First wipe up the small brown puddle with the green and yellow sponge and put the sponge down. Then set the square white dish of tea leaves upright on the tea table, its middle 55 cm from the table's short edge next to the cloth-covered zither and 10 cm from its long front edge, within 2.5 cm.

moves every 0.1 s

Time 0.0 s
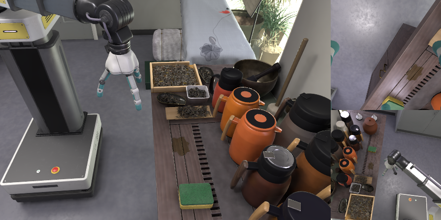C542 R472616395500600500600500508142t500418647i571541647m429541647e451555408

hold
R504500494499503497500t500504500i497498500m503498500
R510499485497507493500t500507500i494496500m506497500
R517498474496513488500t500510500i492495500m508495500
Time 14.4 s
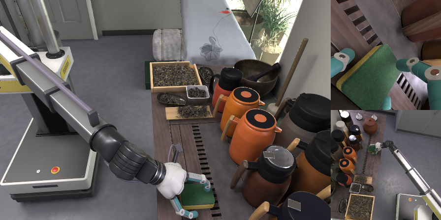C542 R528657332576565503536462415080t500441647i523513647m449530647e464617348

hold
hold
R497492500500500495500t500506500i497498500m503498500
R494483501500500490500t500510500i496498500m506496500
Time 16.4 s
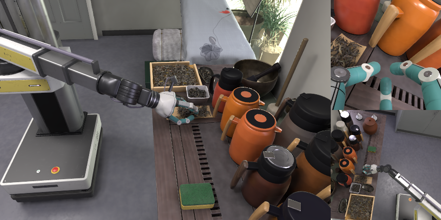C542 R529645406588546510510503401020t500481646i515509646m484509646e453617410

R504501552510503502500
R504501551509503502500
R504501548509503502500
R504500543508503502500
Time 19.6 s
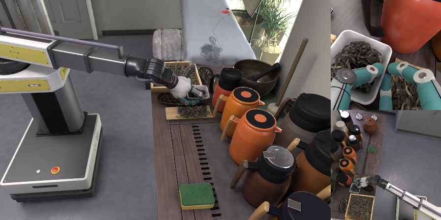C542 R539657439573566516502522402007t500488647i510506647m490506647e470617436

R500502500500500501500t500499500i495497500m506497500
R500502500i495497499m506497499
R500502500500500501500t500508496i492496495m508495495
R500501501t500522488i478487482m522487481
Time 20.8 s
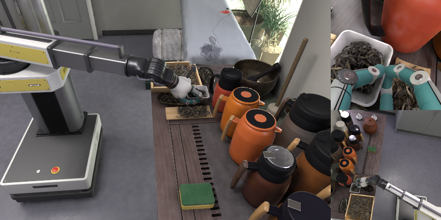C542 R539657439573567516502522402000t500491645i505503645m496504645e471616436

R500478500e501480499
R500476500e500477499
R500479500m533479464e500479499
R500487500e500487499
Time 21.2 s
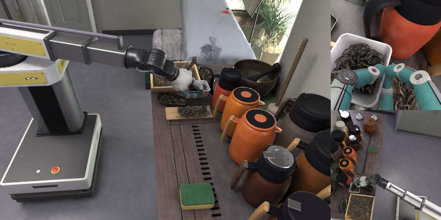C542 R539648439572567516502522402000t500491645i506503645m496504645e471608436

R500495500501500500500
hold
hold
R499500500
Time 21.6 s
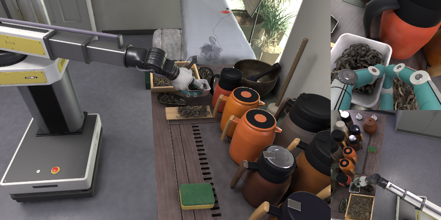C542 R539648439572567517502523403000t500491645i506503645m496504645e471606436

hold
R497500497
R493499491
R487499483
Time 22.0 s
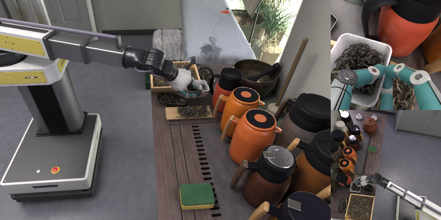C542 R537648436573567517502523403000t500491645i506503645m496504645e470606435

R483499475
R481500468
R481500461
R482500457
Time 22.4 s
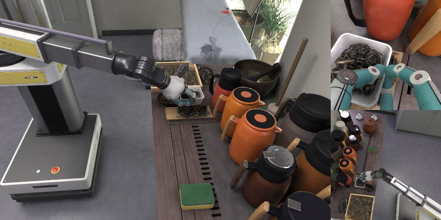C542 R529648422573567517502523403000t500491645i506503645m496504645e463606424

R484500454
R486500454
R487500453
R489500453
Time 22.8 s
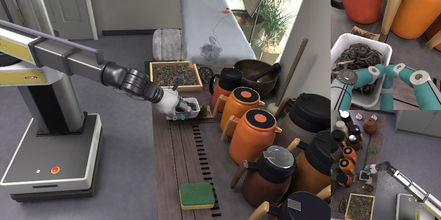C542 R524648403573567517502523403000t500491645i506503645m496504645e459606408

R490500452
R491500452
R492500454
R494499458
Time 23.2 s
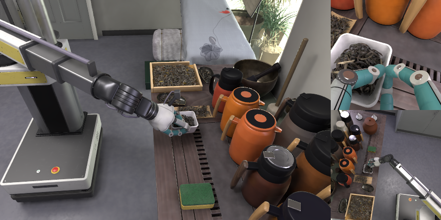C542 R520648383572567517502523403000t500491645i506503645m496504645e456606390

R495499464
R495500471
R496500479
R498500487
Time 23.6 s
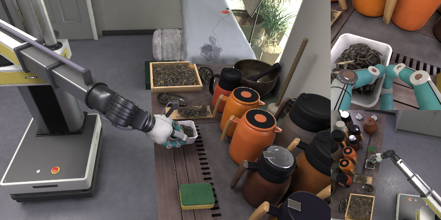C542 R518648372572567517502523403000t500491645i506503645m496504645e455606379

hold
hold
hold
hold
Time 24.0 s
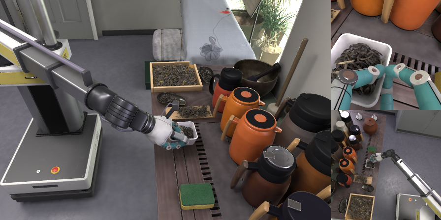C542 R519648372572567517502523403000t500491645i506503645m496504645e455606377

hold
R499502500
R499509500e500510499
R500518500e500517499
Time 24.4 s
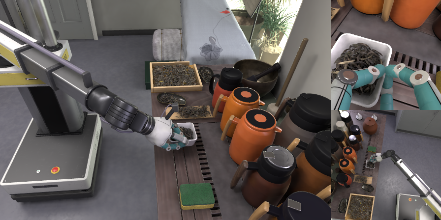C542 R518650372572567517502522403000t500491645i506503645m496504645e455608377

R500523500e501522499
R500522500e500523499
R499516500e500517499
hold
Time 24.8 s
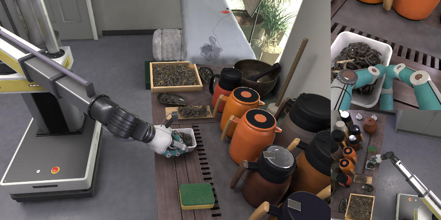C542 R518658372573567517502523403000t500491645i505503645m496504645e455617377

R500501500
Rt500530478
hold
hold
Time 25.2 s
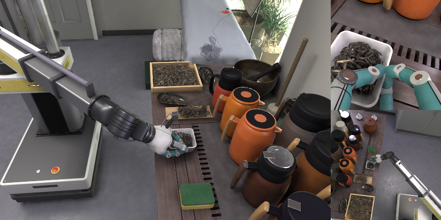C542 R518658372572567517502523403000t500491645i505503645m496504645e455617377

Rt500522486i474485478m526484477
Rt500507497i491495495m509495495
Rt500499500i500500501m500500501
Ri500500499m500500499
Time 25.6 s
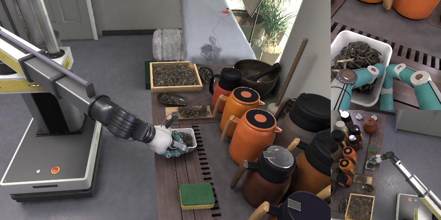C542 R518658372572567517502523403002t500489646i507505647m495505647e455617377

Rt500500499i500500499m500500499
R500499500500499499500t500500499i500500499m500500499
R499495499500500497500t500498499i502501499m498501499
R499491498501500494500t500493500i507503500m492503500
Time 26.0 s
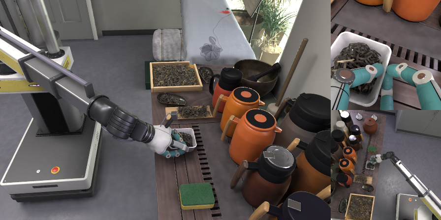C542 R518657371574565517502523403006t500487646i509506646m493506646e455617377

R498485497502500491500t500489500i510505500m488505500
R495481496503500489500t500487501i512506501m486506501
R483481494501502488500t500488501i512507501m487506501
R471483492498503489500t500489500i511507500m489506500
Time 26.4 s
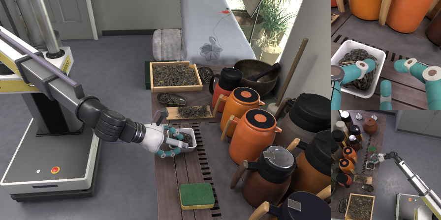C542 R514649370583553517505524403037t500472647i522513647m478513647e447617376

R463487491497504491500t500489500i511506500m490506500
R461490491496504494500t500489500i511506500m490506500
R463493492496504496500t500489500i511506500m489506500
R466493493496504496500t500489500i510506500m489506500
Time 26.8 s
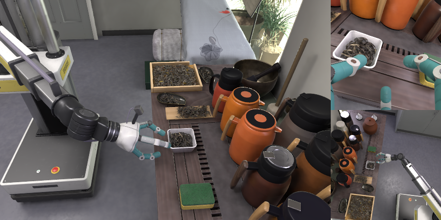C542 R499645366588546509501518402065t500458646i535520646m466520647e430617378

R473496494497504497500t500489500i510506500m490506500
R480497496497503498500t500490500i509506500m491506500
R489498497t500494500
Rt500498500i504502500m496502500
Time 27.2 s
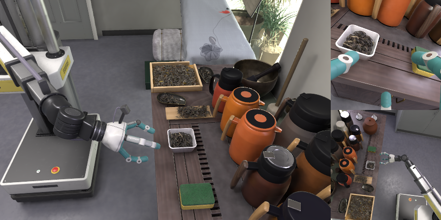C542 R491644364590544505498515401087t500447646i544526646m456526647e420617380

hold
hold
hold
hold
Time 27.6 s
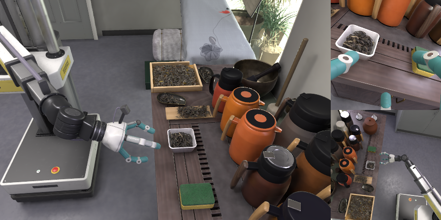C542 R492644364590544505498515401089t500447647i545526647m455526647e420617379

hold
hold
hold
hold
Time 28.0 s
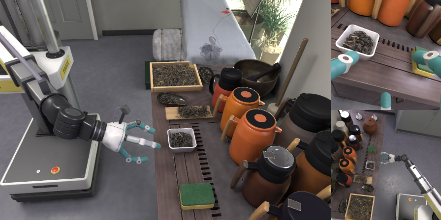C542 R492644364590544505498515401089t500447647i545526647m455526647e420617379

hold
R500500500
hold
hold
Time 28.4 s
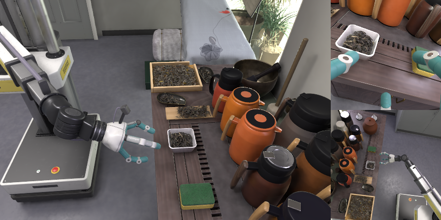C542 R492644364590544505498515401089t500447647i545526647m455526647e420617379

hold
hold
hold
hold
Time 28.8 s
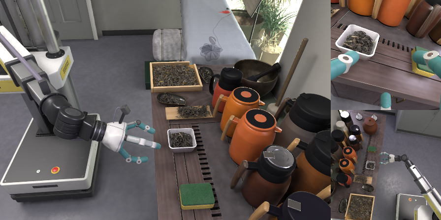C542 R492644364590544505498515401089t500447647i545526647m455526647e420617379

done
